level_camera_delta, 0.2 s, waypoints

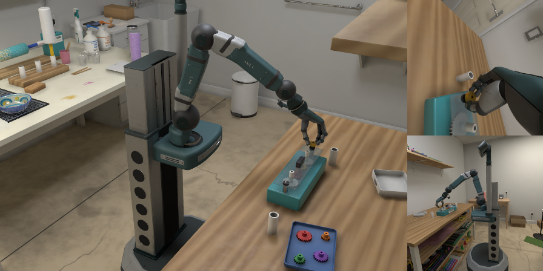R 422 806 1420, 4 96 -29, 99 0 14, 20, tips 15 30 124, 24 66 125, 6 65 125. Base. Camera 925, 0 48 88, 100 0 0

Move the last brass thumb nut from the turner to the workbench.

R501494501500501500485t500513496i499495499m500495498 B500500500
